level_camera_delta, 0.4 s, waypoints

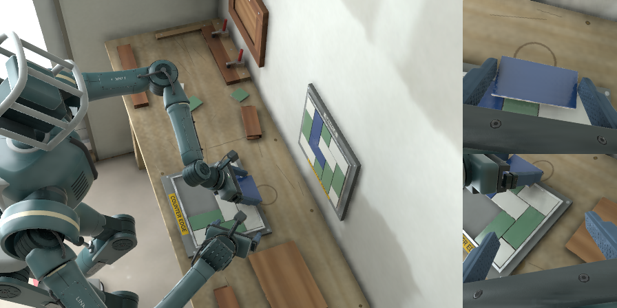R 47 1410 832, 26 65 71, 94 0 -34, 104. L 83 1492 1027, 72 65 23, 31 0 -95, 98. Base. Camera 1562, 2 79 61, 100 -2 0

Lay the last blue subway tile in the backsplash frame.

R500500500500500500500 L408504504500502501492 B500500500
